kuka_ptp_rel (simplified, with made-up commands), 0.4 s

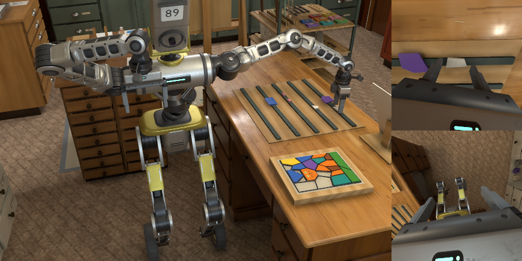R joints 136 39 -97 111 -48 98 -107, 318 -126 352, 0 0 -100, 0 -100 0, 110. L joints 51 110 -114 49 -34 60 -5, 8 765 36, -1 0 -100, 97 -25 -1, 65. Torso joints 345. Base. Camera 1397 -177 931, -83 16 -54, 22 98 -5

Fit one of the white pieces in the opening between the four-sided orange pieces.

R: PTP_REL {A1 -0.01, A2 -0.08, A3 0.00, A4 -0.05, A5 0.00, A6 0.00, A7 0.02}
L: PTP_REL {A1 0.91, A2 -0.85, A3 -1.69, A4 -0.84, A5 0.91, A6 -0.32, A7 -0.53}
